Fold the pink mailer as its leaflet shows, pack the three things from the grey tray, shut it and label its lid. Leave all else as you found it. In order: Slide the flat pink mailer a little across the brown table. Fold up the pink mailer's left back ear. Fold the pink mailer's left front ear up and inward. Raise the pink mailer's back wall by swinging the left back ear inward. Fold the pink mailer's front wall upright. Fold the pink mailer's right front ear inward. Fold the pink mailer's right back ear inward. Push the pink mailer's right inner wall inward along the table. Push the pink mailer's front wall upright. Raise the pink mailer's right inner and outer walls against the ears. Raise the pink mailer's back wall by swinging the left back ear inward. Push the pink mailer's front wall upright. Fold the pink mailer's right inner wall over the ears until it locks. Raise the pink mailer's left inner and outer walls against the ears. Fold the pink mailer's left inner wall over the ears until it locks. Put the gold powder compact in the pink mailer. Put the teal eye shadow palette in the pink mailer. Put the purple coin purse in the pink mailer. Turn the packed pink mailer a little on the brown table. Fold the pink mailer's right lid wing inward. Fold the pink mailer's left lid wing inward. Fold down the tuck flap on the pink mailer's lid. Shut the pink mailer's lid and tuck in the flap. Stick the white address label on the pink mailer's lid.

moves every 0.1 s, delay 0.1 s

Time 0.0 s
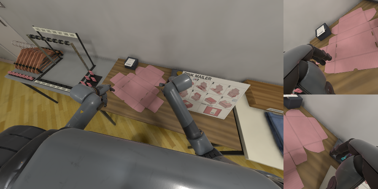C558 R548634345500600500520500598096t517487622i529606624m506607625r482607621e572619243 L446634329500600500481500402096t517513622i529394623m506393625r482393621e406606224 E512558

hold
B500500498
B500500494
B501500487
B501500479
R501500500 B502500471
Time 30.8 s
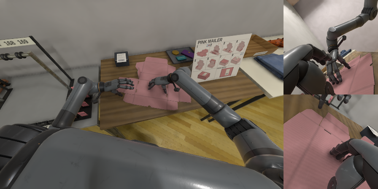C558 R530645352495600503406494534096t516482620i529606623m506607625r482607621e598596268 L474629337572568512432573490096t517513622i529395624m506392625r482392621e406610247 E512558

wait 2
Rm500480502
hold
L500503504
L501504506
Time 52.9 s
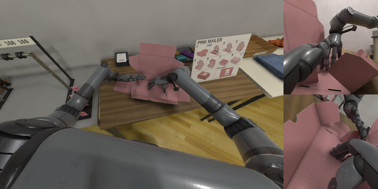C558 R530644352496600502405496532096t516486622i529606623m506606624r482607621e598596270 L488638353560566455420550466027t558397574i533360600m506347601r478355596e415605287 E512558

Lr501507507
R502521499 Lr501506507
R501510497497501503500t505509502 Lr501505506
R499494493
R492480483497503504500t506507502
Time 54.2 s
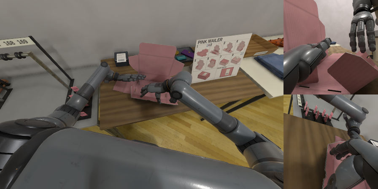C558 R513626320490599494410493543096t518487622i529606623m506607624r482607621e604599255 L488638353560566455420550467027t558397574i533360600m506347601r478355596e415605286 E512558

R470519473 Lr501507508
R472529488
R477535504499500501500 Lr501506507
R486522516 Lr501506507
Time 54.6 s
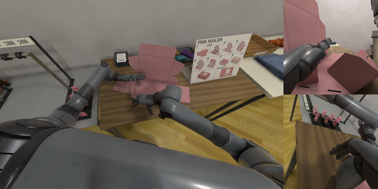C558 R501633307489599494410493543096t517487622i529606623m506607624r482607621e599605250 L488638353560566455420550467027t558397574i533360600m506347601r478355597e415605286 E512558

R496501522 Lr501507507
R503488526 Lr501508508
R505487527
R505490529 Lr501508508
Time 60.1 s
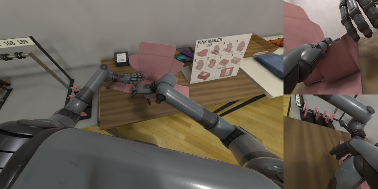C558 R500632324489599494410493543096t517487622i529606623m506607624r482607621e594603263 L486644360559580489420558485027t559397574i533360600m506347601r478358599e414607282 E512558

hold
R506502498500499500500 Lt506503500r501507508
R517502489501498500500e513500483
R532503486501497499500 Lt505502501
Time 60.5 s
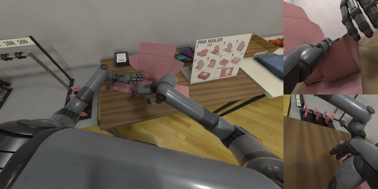C558 R501632324489599494410493542096t517487622i529606623m506607624r482607621e595603262 L486644360559580488420558484027t557397574i533360600m506347601r478357598e414607282 E512558

R545504489502496499500 Lt507503501
R553505494502495499500
R555505496502494498500
R554504496502494498500
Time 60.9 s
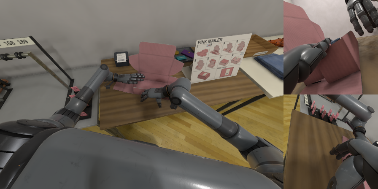C558 R519633318490599497407492537096t517487622i529606623m506607624r482607621e607598250 L486644360559580489420558484027t558397574i533359600m506347601r478356597e414607282 E512558

R554504495502495498500 Lr501508509
R554505495502495498500 Lt505502500
R555505496502494498500
R555505496502494499500e514478475
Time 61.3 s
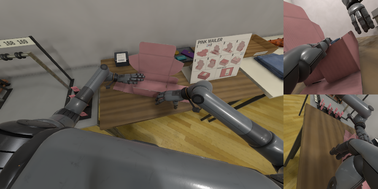C558 R542634315493600501404493529096t517487622i529606623m506607624r482607621e619587238 L486644360559580489420558485027t558397574i533359599m506347601r478355596e414607282 E512558

R554504496502495499500
R547504504501496498500
R535503518500497498500 Lt505503501
R519502532 Lr501509510
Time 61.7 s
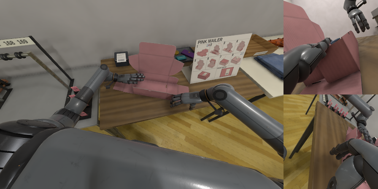C558 R565635313495600504402494521096t517487622i529606623m506607624r482607621e623578229 L486644360559580489420558485027t558397574i533359599m506347601r478355597e414607282 E512558

R504502539
R493502541
R483502538 Lt505502500r501509509
R477502536 Lr501508509
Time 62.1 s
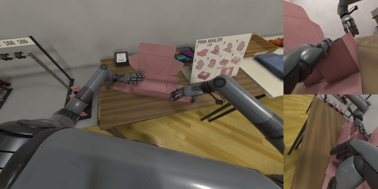C558 R568635327495600504402494520096t517487622i529606623m506607624r482607621e621582240 L486644360559580489420558485027t557397574i533359599m506347601r478355596e414607282 E512558

R474501535r500501500 Lr501509509
R470501527m500501500 Lr501509509
R466501514
R468502501
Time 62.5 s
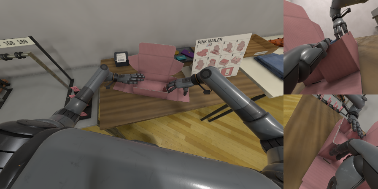C558 R558635340495600503402495520096t517487622i529603624m506607624r482607621e614587254 L486644360559580489420558485027t557397574i533359599m506347601r478356597e414607282 E512558

R475501492i500504499 Lt505502501r501508509
R484502489i500503499
R491502491i500503499 Lt505503501r501508508
R506503502 Lt505503501r501508509
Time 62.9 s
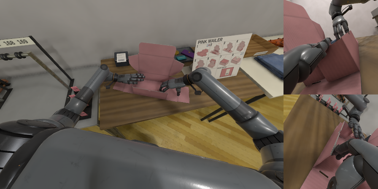C558 R548635338496600504402495520096t517487622i529605624m506607625r482607621e612589255 L486644360559580489420558485028t559397574i533359599m506347601r478356597e414607282 E512558

R526502518i500503499
R537502519500503500500 Lt504502500
R536502506500508500500i500499500 Lt504502500r501507508
R530503492500513500500 Lt504502500r501509509
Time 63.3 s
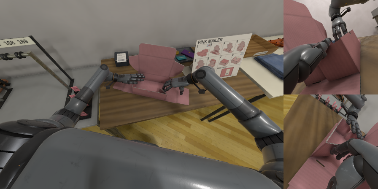C558 R556635341495600504403494522096t517487622i529608623m506607625r482607621e614588255 L486644360560580489420558485028t558397574i533359599m506347601r478354596e414607282 E512558

R524502488500517500500 Lt504502500
R524502493500518499500 Lt503501500
R527501502501518498500 Lr501508508
R531502511502518498500 Lt504502501
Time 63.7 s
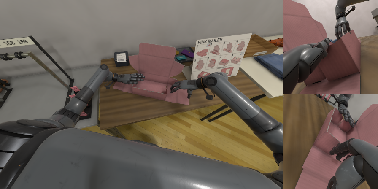C558 R568635337497600506410494544096t517487622i529606623m506607625r482607621e619585242 L486644360559580489420558484027t556396574i533359599m506347601r478357598e414607282 E512558

R533503516503518498500 Lt505502501
R529503525503518497500 Lr501508508
R522503536503518497500
R511502545502515497500 Lt505503501
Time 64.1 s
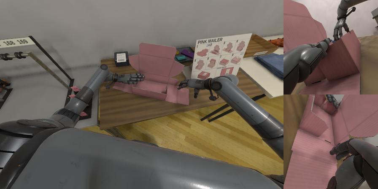C558 R581635342502599510425495566096t517487622i529606623m506607625r482607621e620584238 L486644360559580489420558484027t558396574i533359599m506347601r478357598e414607282 E512558

R502502549501511498500
R491502540498504502500 Lr501507507
R482502523495495506500 Lt504502501r501507507
R480501500495490505500
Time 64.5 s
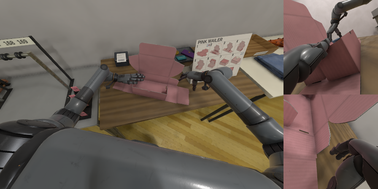C558 R583636359504599510436495577096t517487622i529606623m506607625r482607621e615588251 L486644360559580488420557484027t558397574i533359599m506347601r478358599e414607282 E512558

R484501480498490502500 Lr501506506
R485501472501491499500 Lt504502500
R481502474502491498500 Lr501505506
R474502487502490498500
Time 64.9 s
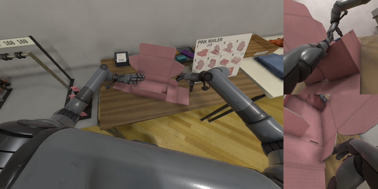C558 R576635353500600508427495568096t517487622i529607623m506607625r482607621e616587249 L486644360559580488420557484027t558397574i533359599m506347601r478359600e414607282 E512558

R468502502502490498500 Lt504502501r501505506
R465502505502491499500 Lr501504505
R465502496501492499500i500501500
R465502495502492499500 Lt504502501r501505506
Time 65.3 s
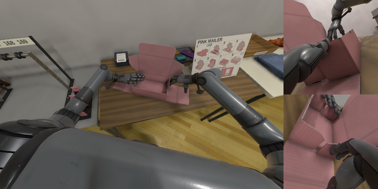C558 R563636350501599511418495557096t517487622i529605623m506607625r482607621e614589250 L486644360559580489420558484027t558397574i533359599m506347601r478356597e414607282 E512558

R466502502502490498500 Lr501506507
R473502513502490499500
R484502522502492499500r500504499 Lr501507508
R494502522501494499500 Lr501507508
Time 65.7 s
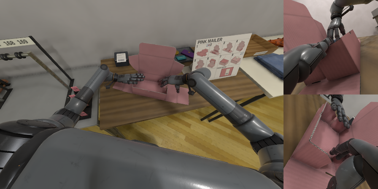C558 R550635350502599515411494545096t517487622i529606623m506607625r482605622e611591255 L486644360559580488420557484028t559397574i533359599m506347601r478354595e414607282 E512558

R499502517501496499500r500503499 Lr501507508
R505502502499502501500
R513501480497509502500 Lt502501500i500497497r501508509
R526501479496513502500r500502499
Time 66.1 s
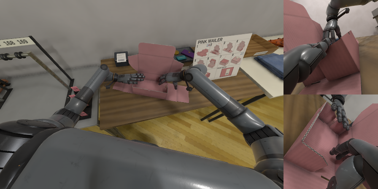C558 R549636354501599516409495541096t517487622i529606623m506607625r482607621e609591259 L486644360559580488420557484028t559397574i533359599m506347601r478355596e414607282 E512558

R539502496496513502500r500501500
R540502508497508504500 Li500499498r501508509
R531501508499501507500r500499501 Li500500499
R521498503501495510500r500498501 Lt504502501i500501501
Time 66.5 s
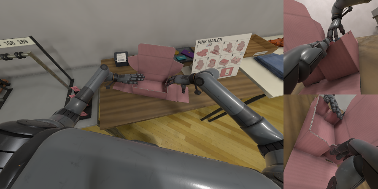C558 R562635349499599512417493555096t517487622i529606623m506607625r482609620e614589250 L486644360559580488420557484028t557396574i533356596m506347601r478355597e414607282 E512558

R515496499503491513500 Lr501507508
R512497497503489514500 Lr501508508
R512497498503489514500
R513497498503489514500e497502502 Lr501508508
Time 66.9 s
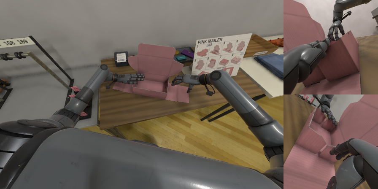C558 R569633348481597514414476545096t517487622i529606623m506607625r482608621e616589247 L486644360559580489420557484028t558397574i533357596m506347601r478356597e414607282 E512558

R513497498503489513500 Lr501506506
R513497498503490514500 Lr501506506
R513500498503491515500
R513502498504493515500
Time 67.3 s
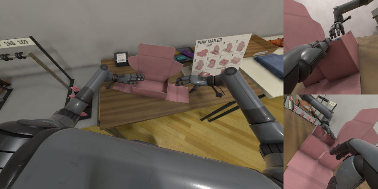C558 R574631346459590515415456529096t517487622i529606623m506607625r482607621e614591248 L486645360559580488420557484028t558397574i533357597m506347601r478358599e414607282 E512558

R511505499504497516500 Lr501505506
R510508500504499517500 Lr501505506
R510510501504500517500 Lr501505505
R508508502503500512500 Lr501505505
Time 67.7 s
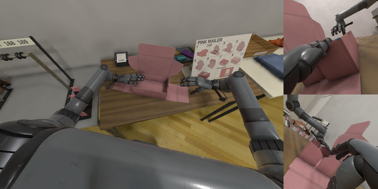C558 R579632344437576518427435520096t517487622i529606623m506607625r482607621e609595251 L486645360559580488420557484028t558397574i533357597m506347601r478356598e414607282 E512558

Lt502501501r501504505
R500502503499500501500 Lr501503504
Lt502501501r501505506
Lt501501501r501506507
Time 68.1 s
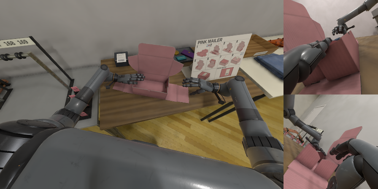C558 R580633344429568520435427518096t517487622i529606623m506607625r482607621e607597253 L486645360559580488420557484028t559397574i533357597m506347601r478355596e414607282 E512558

R500503503 Lt503502501r501506507
R500505502 Lt503502501r501506507
R499507502 Lt503502501r501506507
R499508503 Lt502501501r501506507
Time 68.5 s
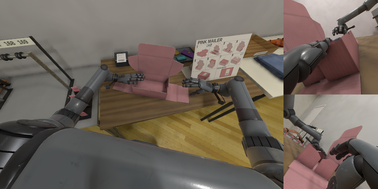C558 R580634344429568520435427519096t517487622i529606623m506607625r482607621e607597254 L486645360559580488420557484028t558397574i533357597m506347601r478355596e414607282 E512558

R500502503 L500502503500500500500r501507507
hold
Lt502501500r501505505
L500505499r501503503
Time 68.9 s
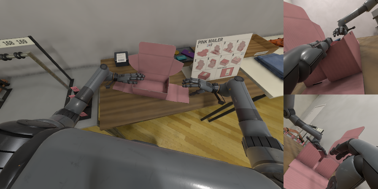C558 R581634343430568519434427519096t518488622i529606623m506607625r482607621e607597252 L486644360560579489420558485030t561398575i533357597m506347601r479359600e414607281 E512558

Lt498499500r501501502
L500505499498500501500r501501502
Rt500498499 Lt497499500r501501502
R494501502 Lt498499500r501502502
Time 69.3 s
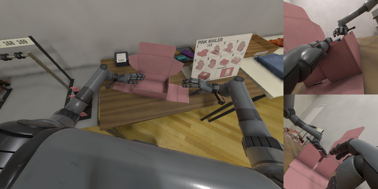C558 R580634343430568519434427519096t517488622i529606623m506607625r482607621e607597253 L486644360560579489420558485029t561398574i533357597m506347601r478357599e414607281 E512558

R485501504 Lr501502502
R481502504 Lt498499499r501502502
R485502504 Lr501501501
R489501503 Lr501501501
